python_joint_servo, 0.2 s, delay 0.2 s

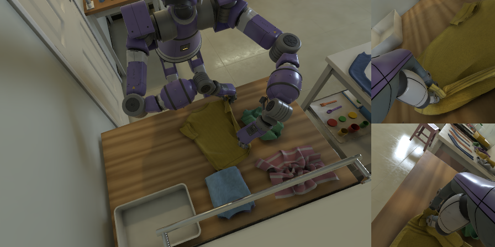R joints 95 27 -82 122 63 -58 4, 350 99 44, 0 8 -100, 4 100 8, 0, tips 16 45 121, 22 59 125, 4 57 124, -13 54 122. L joints 107 33 -80 73 104 -64 -54, 583 79 41, 0 4 -100, -7 100 4, 0, tips 13 -43 124, 22 -51 126, 2 -49 126, -12 -43 119. Torso joints 329. Base. Camera 888 -188 872, -50 6 -86, 31 94 -11
right.servo_j([1.651, 0.468, -1.425, 2.131, 1.100, -1.005, 0.074])
right.gripper.move(0.000)
right.move_thumb(0.016, 0.045, 0.121)
right.move_index(0.022, 0.059, 0.125)
right.move_middle(0.004, 0.057, 0.124)
right.move_ring(-0.013, 0.054, 0.122)
left.servo_j([1.867, 0.573, -1.399, 1.275, 1.821, -1.119, -0.939])
left.gripper.move(0.000)
left.move_thumb(0.013, -0.043, 0.124)
left.move_index(0.022, -0.051, 0.126)
left.move_middle(0.002, -0.049, 0.126)
left.move_ring(-0.012, -0.043, 0.119)
torso.move(0.329)
base.move(0.000, 0.000, 0.000)

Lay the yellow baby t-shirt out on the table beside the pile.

right.servo_j([1.638, 0.632, -1.389, 2.136, 1.375, -0.824, -0.278])
right.move_thumb(0.018, 0.064, 0.112)
right.move_index(0.021, 0.045, 0.119)
right.move_middle(0.005, 0.051, 0.121)
left.servo_j([1.922, 0.538, -1.449, 1.283, 1.747, -1.148, -0.796])
left.move_thumb(0.020, -0.076, 0.106)
left.move_index(0.018, -0.029, 0.115)
left.move_middle(0.005, -0.038, 0.120)
